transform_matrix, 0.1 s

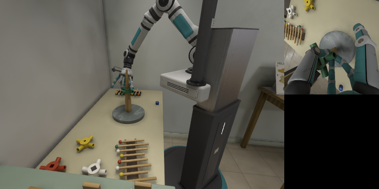R 431 322 206, -26 37 -89, 34 -83 -45, 15, tips 0 -17 146, 89 -29 145, 9 12 145, -8 11 145, -89 -29 145. Base. Camera -415 747 576, 75 -52 -41, -57 -82 0
matrix: 0.905 0.337 -0.258 0.431 0.415 -0.829 0.374 0.322 -0.087 -0.446 -0.891 0.206; gripper: 0.015; thumb: 0.000 -0.017 0.146; index: 0.089 -0.029 0.145; middle: 0.009 0.012 0.145; ring: -0.008 0.011 0.145; little: -0.089 -0.029 0.145
base: 0.000 0.000 0.000

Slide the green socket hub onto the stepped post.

matrix: 0.905 0.337 -0.258 0.431 0.415 -0.829 0.374 0.321 -0.088 -0.446 -0.891 0.185; gripper: 0.012; thumb: 0.000 0.014 0.122; middle: 0.004 -0.011 0.130; ring: -0.003 -0.016 0.127
